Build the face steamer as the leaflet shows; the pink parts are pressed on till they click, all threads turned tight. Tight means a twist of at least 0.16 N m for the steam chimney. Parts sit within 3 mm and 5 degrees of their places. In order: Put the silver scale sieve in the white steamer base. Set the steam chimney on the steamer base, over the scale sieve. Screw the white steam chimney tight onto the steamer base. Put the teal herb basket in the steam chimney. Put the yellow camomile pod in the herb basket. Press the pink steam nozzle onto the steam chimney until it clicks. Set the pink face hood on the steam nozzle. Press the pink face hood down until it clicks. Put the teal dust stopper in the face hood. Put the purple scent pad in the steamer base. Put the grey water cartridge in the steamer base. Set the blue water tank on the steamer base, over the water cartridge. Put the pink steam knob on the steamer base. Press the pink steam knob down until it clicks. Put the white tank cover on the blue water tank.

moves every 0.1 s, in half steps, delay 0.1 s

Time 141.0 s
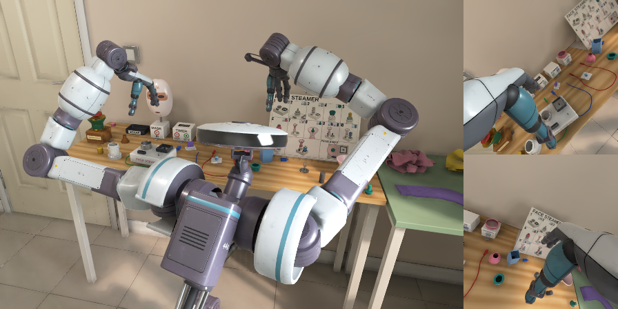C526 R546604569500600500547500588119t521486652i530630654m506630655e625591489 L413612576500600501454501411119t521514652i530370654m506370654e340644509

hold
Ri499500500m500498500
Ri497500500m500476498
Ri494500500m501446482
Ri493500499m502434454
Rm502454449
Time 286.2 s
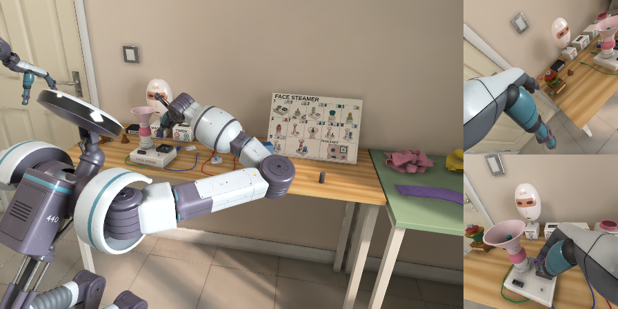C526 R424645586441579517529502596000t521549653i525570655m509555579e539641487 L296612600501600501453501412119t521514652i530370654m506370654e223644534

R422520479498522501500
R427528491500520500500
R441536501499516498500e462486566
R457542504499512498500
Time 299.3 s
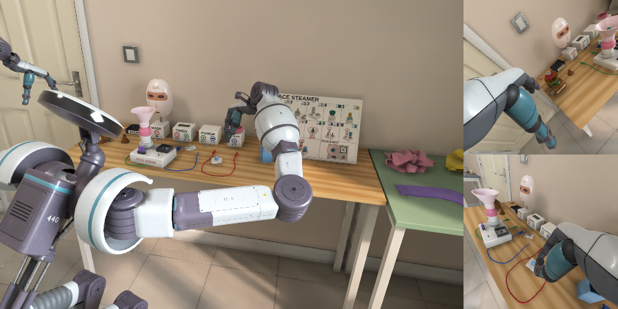C526 R497641577465593489468499595007t521538653i524575655m509556579e547642460 L296612600500600501453501412119t521514652i530370654m506370654e223644534

R388496533501480502500
R386498534501480502500e479494578
R385500532498480501500e474490581
R387500531498482501500e472490578
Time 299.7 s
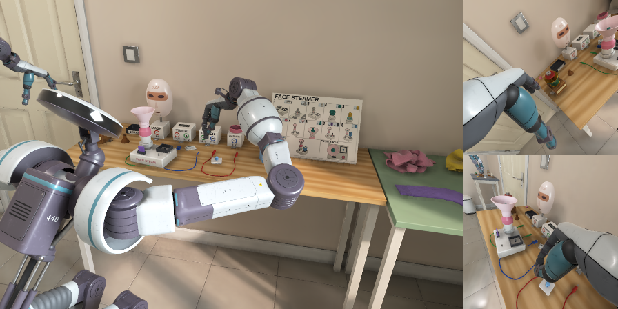C526 R474639583466593484455498589007t521538653i524575655m509556579e543642476 L296612600500600501453501412119t521514652i530370654m506370654e223644534

R387502531501482502500e467494581
R387508531501482502500e464498581
R387516531501484502500e462504580
R395524530500486500500e462506573
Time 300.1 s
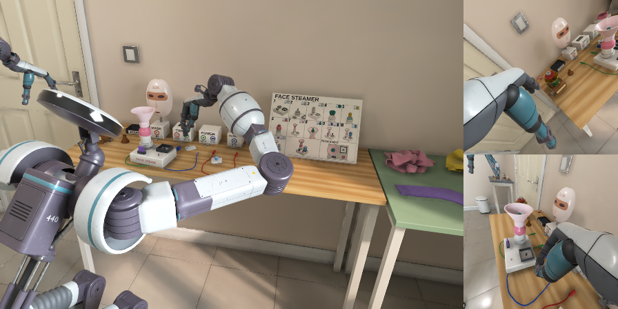C526 R451640589468593480443499582007t521538653i524575655m509556579e537640493 L296612600500600501453501412119t521514652i530370654m506370654e223644534

R409532526500488500500t503511497e463512565
R428540521501488502500e471516547
R449548514501490502500
R472550509
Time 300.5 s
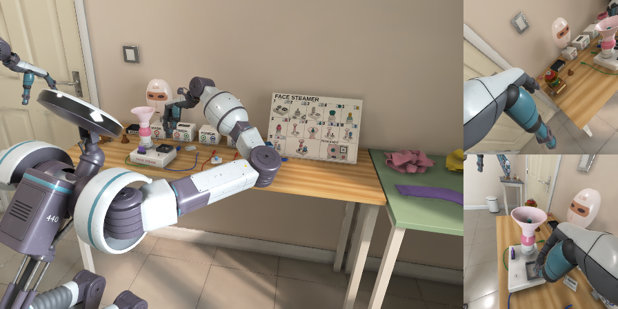C526 R432646594471593476436499576007t522538653i524575655m509556579e529642506 L296612600500600501453501412119t521514652i530370654m506370654e223644534

R488544503500498500500
R498530501500498500500
hold
hold
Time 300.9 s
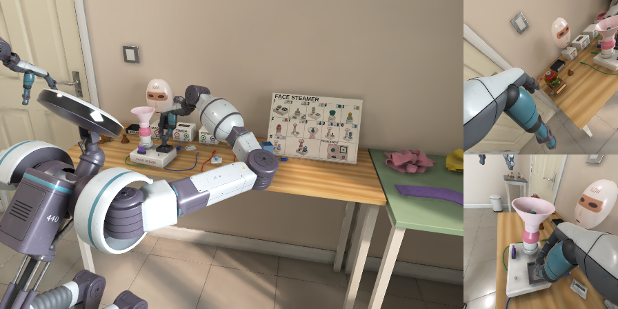C526 R428655595471593475433499574007t522538653i524575655m509556579e528646508 L296612600500600501453501412119t521514652i530370654m506370654e223644533

hold
R500500500
hold
R500504500
R500508500503500501500
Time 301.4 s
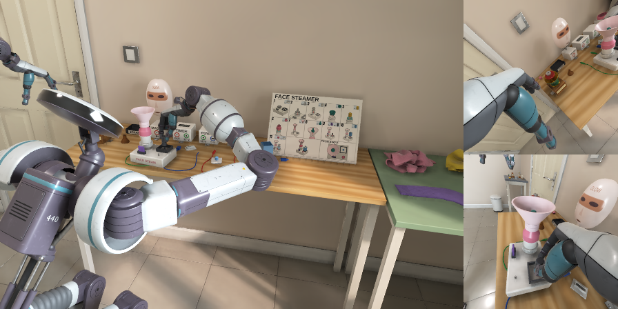C526 R428655595471593476433499574007t522538653i524575655m509556579e528647508 L296612600501600501453501412119t521514652i530370654m506370654e223644533

R500510500
R500510500
R498510501
R498510501
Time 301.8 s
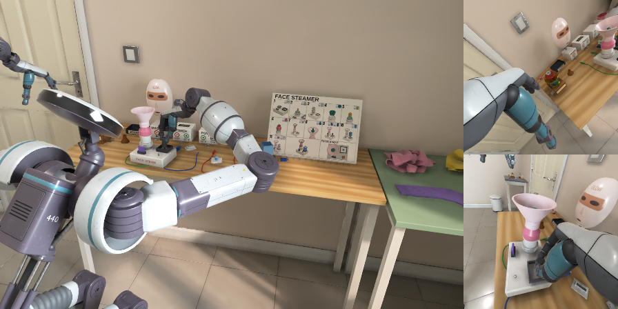C526 R428657595471593477433498574007t522538653i524575655m509556579e528648507 L296612600501600501453501412119t521514652i530370654m506370654e223644533

R500510500
R500512500
R500512500
R500512500
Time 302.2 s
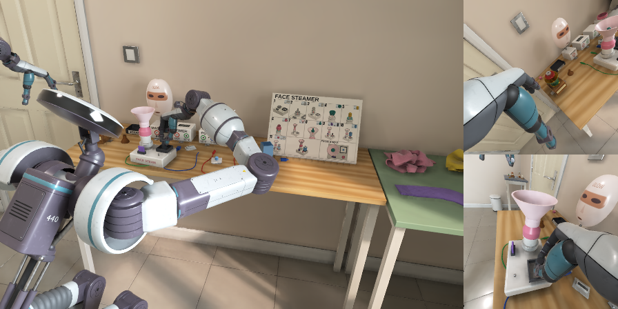C526 R428659596471593477433498574007t522538653i524575655m509556579e529649507 L296612600501600501453501412119t521514652i530370654m506370654e223644533

R500510500t501510497
R500508500
R500504500
hold
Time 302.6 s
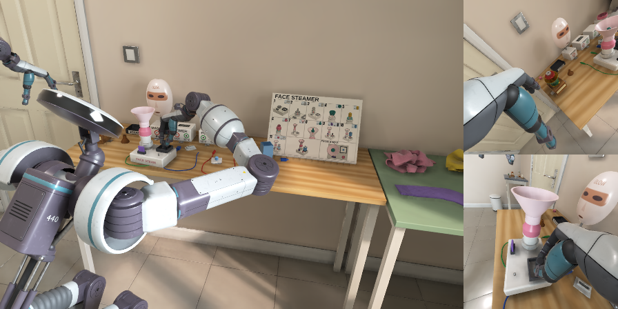C526 R428661596471593477433498574007t521538653i524575655m509556579e529651507 L296612600501600501453501412119t521514652i530370654m506370654e223644533

hold
Rt501505499i501495499
R500500500499502498500t500501500i500499500
Rt500499500i500501500
R500502500500500500500
R500502500t500499500i500501500
